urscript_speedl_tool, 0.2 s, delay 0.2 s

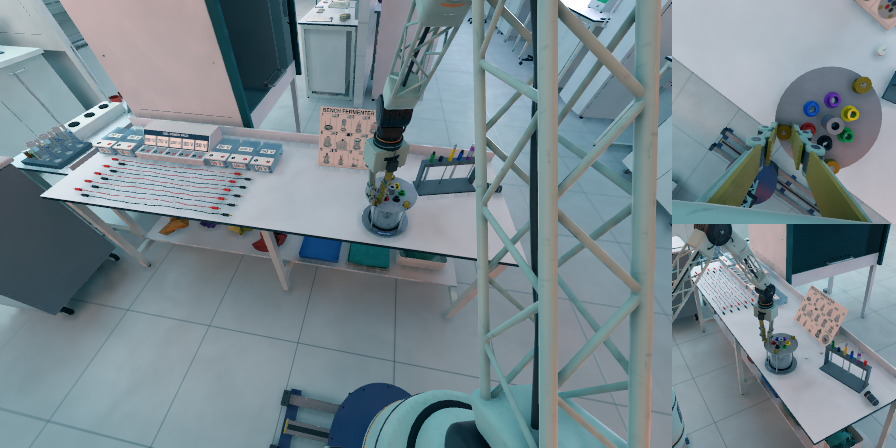R 156 665 672, -1 100 0, 94 1 35, 27. Base. Camera 865, 0 78 63, 100 0 0

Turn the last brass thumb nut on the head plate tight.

speedl(in_tool([0.000, 0.000, 0.000, -0.01, 0.02, 1.54]), a=5)
rq_move(239)
set_base([0.000, 0.000, 0.00])
